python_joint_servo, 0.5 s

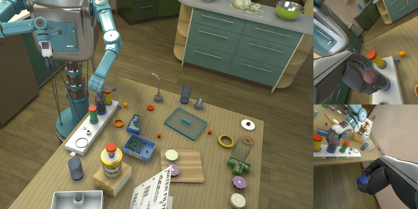R joints 84 18 -85 125 47 -95 86, 376 12 280, 0 0 -100, 96 28 0, 23, tips 15 25 124, 21 63 125, 4 63 125. L joints 81 26 -100 43 113 -105 -150, 470 291 151, 0 0 -100, 97 25 0, 60, tips 17 -8 124, 21 -83 125, 4 -82 125. Torso joints 438. Base. Camera 1531 534 1146, -72 6 -69, -1 100 9
right.servo_j([1.465, 0.310, -1.485, 2.175, 0.826, -1.664, 1.505])
right.gripper.move(0.023)
right.move_thumb(0.015, 0.025, 0.124)
right.move_index(0.021, 0.063, 0.125)
right.move_middle(0.004, 0.063, 0.125)
left.servo_j([1.420, 0.462, -1.748, 0.744, 1.972, -1.827, -2.619])
left.gripper.move(0.060)
left.move_thumb(0.017, -0.008, 0.124)
left.move_index(0.021, -0.083, 0.125)
left.move_middle(0.004, -0.082, 0.125)
torso.move(0.438)
base.move(0.000, 0.000, 0.000)

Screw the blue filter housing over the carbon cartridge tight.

right.servo_j([1.465, 0.311, -1.485, 2.176, 0.826, -1.664, 1.505])
right.gripper.move(0.007)
right.move_thumb(0.016, 0.040, 0.120)
right.move_index(0.021, 0.052, 0.121)
right.move_middle(0.004, 0.057, 0.123)
left.servo_j([1.379, 0.804, -1.663, 1.105, 2.205, -1.344, -1.774])
left.gripper.move(0.064)
left.move_thumb(0.016, -0.007, 0.124)
left.move_index(0.021, -0.086, 0.125)
left.move_middle(0.004, -0.086, 0.125)
